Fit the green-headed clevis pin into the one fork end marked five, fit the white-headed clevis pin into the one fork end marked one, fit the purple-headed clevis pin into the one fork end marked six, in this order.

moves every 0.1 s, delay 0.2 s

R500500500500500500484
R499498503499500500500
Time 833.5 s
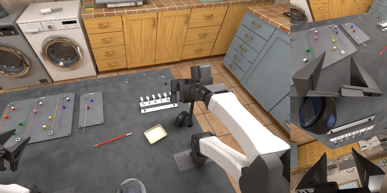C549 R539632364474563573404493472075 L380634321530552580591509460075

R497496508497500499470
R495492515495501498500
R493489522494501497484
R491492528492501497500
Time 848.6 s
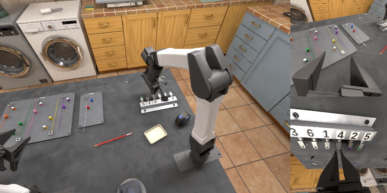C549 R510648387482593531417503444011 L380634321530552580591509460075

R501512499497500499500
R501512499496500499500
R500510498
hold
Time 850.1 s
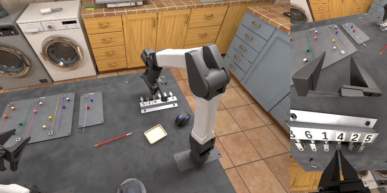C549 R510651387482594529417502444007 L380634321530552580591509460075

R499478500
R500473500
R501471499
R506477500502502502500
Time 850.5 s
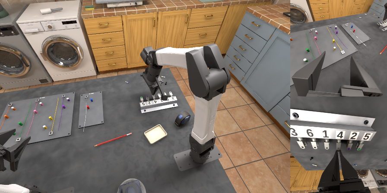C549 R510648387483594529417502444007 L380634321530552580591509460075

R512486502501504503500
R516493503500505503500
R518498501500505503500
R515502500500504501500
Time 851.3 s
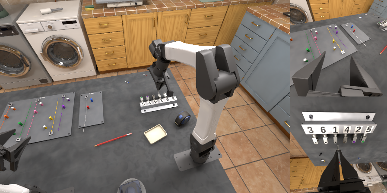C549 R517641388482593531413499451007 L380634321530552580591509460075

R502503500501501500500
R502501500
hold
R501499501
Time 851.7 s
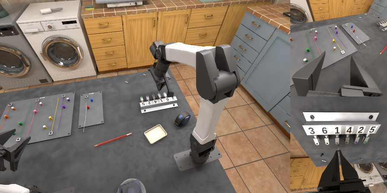C549 R518642388483593532412501452007 L380634321530552580591509460075

R500502502500500499500
R500505503
R501508503499500498500
R501509503498500498500
R501511502
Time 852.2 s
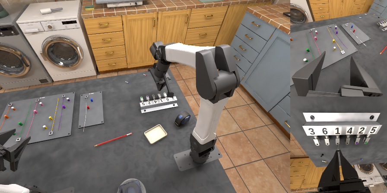C549 R518643388484593532412501452007 L380634321530552580591509460075

R499509501498500498500
R500509501
hold
hold
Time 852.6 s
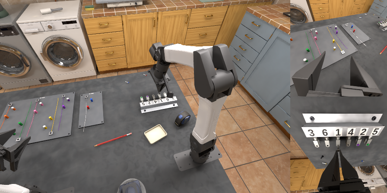C549 R518645388485594530412501452007 L380634321530552580591509460075

R500500501501500500500
R500493502502500501500
R499492502503500501500
R499493502
R500498503502500501500
R500503501500500500500
R500507500498500499500
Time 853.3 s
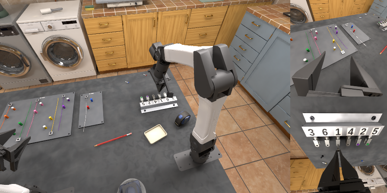C549 R519645389485594530412501452007 L380634321530552580591509460075

R501509499497500499500
R501509499
hold
hold
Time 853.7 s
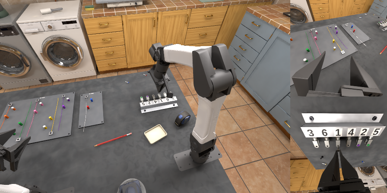C549 R519646389485594529412501452007 L380634321530552580591509460075

R500508498
R500513497498500499500
R502516497
R502517496
R502517494497500499500
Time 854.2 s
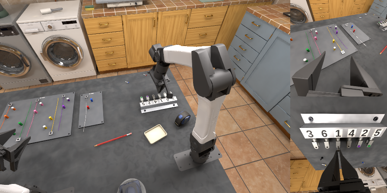C549 R518648388485595529412501452007 L380634321530552580591509460075

R503519494
R502516493
hold
hold
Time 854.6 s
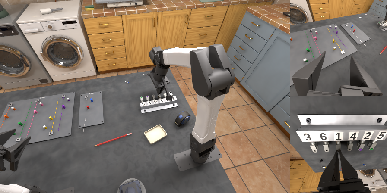C549 R518651389485595529412501452007 L380634321530552580591509460075

R502506496498500499500
R500501499500500500509
R500500499
hold
hold
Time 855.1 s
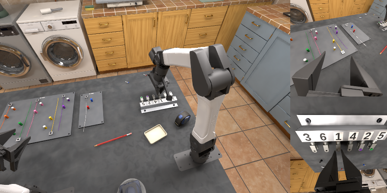C549 R518651388485594529413501452016 L380634321530552580591509460075

R501499499
R500491499
R498484499500499500495
R491483500501498500500
R482486500503495500500
R473492498504492500500
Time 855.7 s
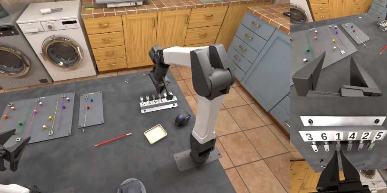C549 R518649388485595528413501451011 L380634321530552580591509460075

R469496496504491500500
R471499497504492500500
R477501498503493499500
R483505498502495500500
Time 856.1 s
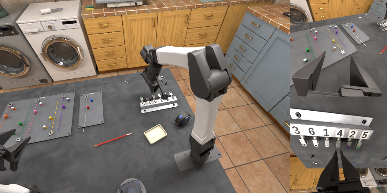C549 R508646386482594530418503443011 L380634321530552580591509460075

R488507498500496501500
R491508498
R495509496499498500500
R497508496499499500500
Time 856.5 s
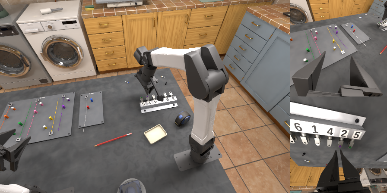C549 R503647385480593531421504438011 L380634321530552580591509460075

hold
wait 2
R499505500
R498506501498500501500
R498508501
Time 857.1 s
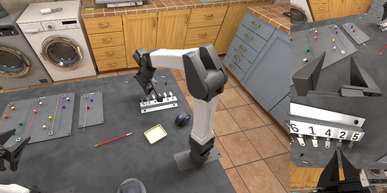C549 R501648385479593530422503437011 L380634321530552580591509460075

R498508500498500500500
R499509500498500499500
R500511500498500499500
R500509500498500499500
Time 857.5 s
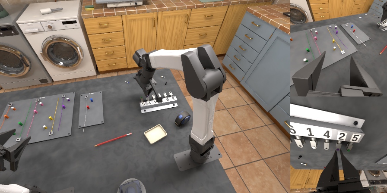C549 R501650384479593529422502437011 L380634321530552580591509460075

R499508500498500499497
hold
hold
hold
